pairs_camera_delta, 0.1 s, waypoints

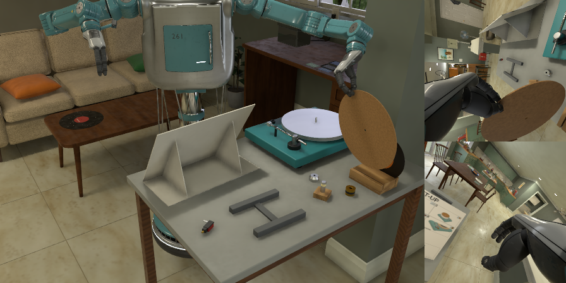R -375 -243 1466, 6 95 32, 29 29 -91, 44, tips 15 17 124, 21 77 125, 4 77 125. L 482 -171 1479, 30 95 -9, 91 -26 31, 0, tips 15 -42 124, 21 -54 125, 4 -55 125. Base. Camera 904, -1 -88 -47

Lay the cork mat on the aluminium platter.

R: position x=+0 y=+1 z=+0 rotation rx=+0.2 ry=+0.3 rz=-0.1 thumb thumb_x=+0 thumb_y=+0 thumb_z=+0 index index_x=+0 index_y=+0 index_z=+0 middle middle_x=+0 middle_y=+1 middle_z=+0 | L: position x=-64 y=-7 z=-14 rotation rx=-6.1 ry=+20.0 rz=-3.1 thumb thumb_x=+2 thumb_y=-19 thumb_z=-8 index index_x=-1 index_y=+13 index_z=-5 middle middle_x=+0 middle_y=+6 middle_z=-3 | base forward=+0 left=+0 turn_left=+0.0
